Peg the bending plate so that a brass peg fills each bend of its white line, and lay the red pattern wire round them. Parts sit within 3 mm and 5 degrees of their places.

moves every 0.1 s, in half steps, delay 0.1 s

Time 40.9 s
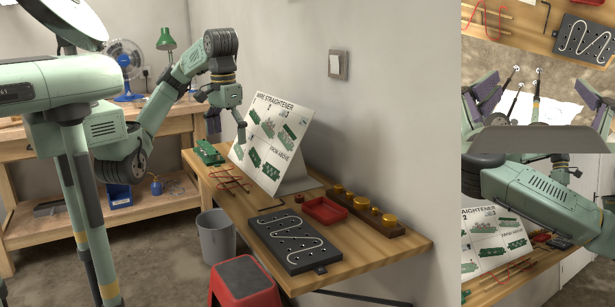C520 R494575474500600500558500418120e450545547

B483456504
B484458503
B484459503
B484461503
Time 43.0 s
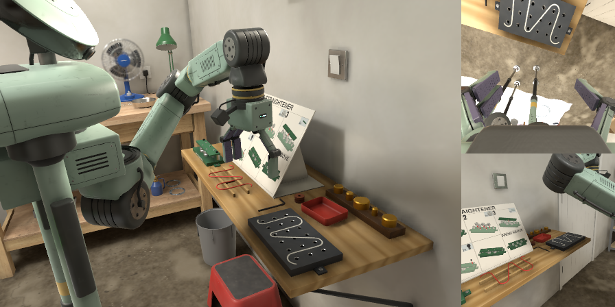C520 R507575423500600500560500420120e461545495

R530514536502496498460
R547522555502496498460
R558526567502494496460
R564530576504492496460
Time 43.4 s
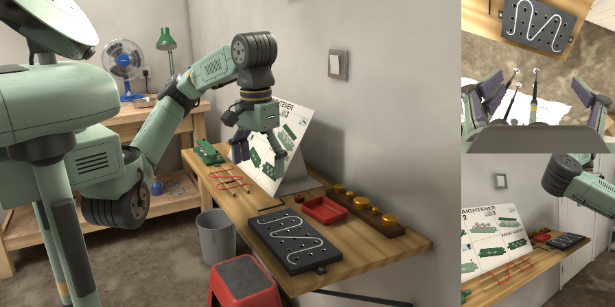C520 R513577430501600501562500421107e461548497

R566532578504492496460e495524514
R566534576504492496460
R566534578504492496466
R566534576504494494500
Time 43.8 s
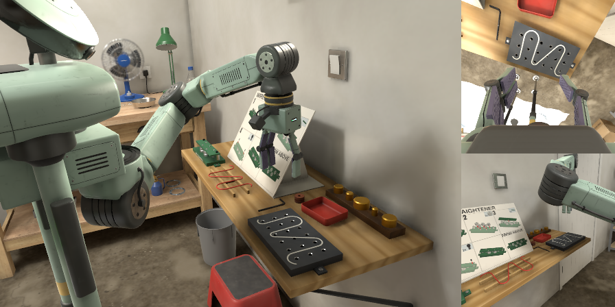C520 R527584446502600503566500425071e461554500

R566534576504494494500
R566536576504492496500
R564538574504492496500
R566540576504492494500
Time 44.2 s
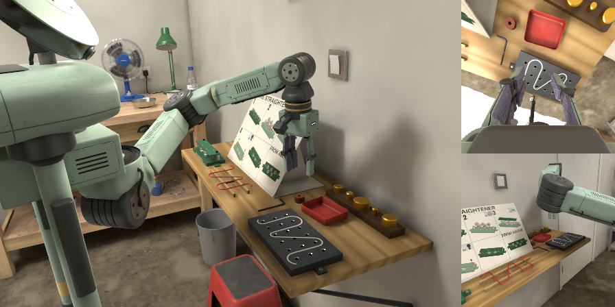C520 R541592463504600505570500429047e463560501

R566538576504494494500
R566538574504494494500
R564538574504492494500
R562540572504492496500
